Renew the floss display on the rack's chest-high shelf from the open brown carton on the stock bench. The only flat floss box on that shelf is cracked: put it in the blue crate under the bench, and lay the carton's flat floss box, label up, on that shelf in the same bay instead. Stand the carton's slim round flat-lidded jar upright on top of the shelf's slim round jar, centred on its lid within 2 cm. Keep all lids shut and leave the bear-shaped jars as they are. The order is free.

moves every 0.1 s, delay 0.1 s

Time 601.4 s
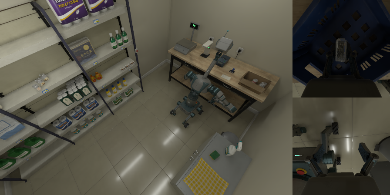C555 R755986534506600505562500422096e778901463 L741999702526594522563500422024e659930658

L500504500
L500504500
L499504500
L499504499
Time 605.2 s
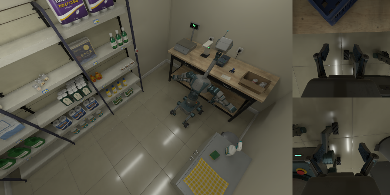C555 R755986534506600505562500422096e778901463 L694988649532591526563500422071e600919647

L467497459
L469497462501500499500
L481498476
L493499491
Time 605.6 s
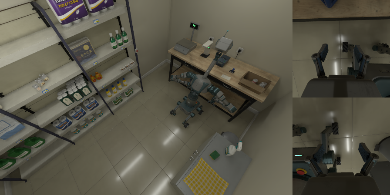C555 R755986534506600505562500422096e778901463 L679987632533591527563500422076e588913639

hold
hold
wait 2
L500499500
L500500500
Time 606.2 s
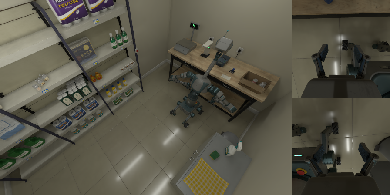C555 R755986534506600505562500422096e778901463 L678987630533590527563500422076e587912637

hold
L500499500
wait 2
R500496500 L500496501e499500495
R501488501501500499500e496493498 L501489501500500499500e495497481
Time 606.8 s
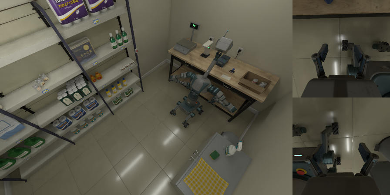C555 R755986534506600505562500422096e778901463 L678987630533590527563500422076e587913637

R502480502e493486496 L501480501501500499500e492492470
R501475500e493481496 L500474501e492488466
R499474499e494480497 L499473500e494488466
R498476499e494481497 L498476499e496489467
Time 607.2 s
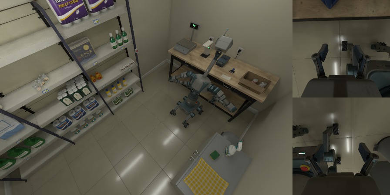C555 R756979534507600506562500422096e776895461 L679979631534590527562500422076e584909627

R498481499e494484498 L497482498e498490468
R498489498499500501500e494488499 L497490498499500501500e501493469
Le502499477
L499500499
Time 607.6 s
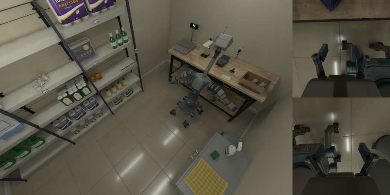C555 R755971534506600505562500422096e773888460 L678972630534590527562500422076e582904613

R499499500 L499500500
hold
hold
R500497500 L500497500
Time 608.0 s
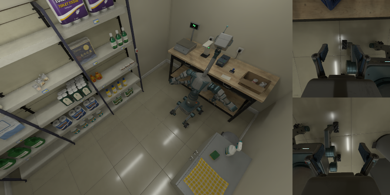C555 R755971534506600505562500422096e773888460 L678972630533591526562500422076e582905610

R500495500e499497500 L500495500e501499497
R500492501e498494500 L500492501e501496494
R500488501e498491500 L500488500e501494494
R500485500500500499500e498488500 L500485500501500500500e501491495
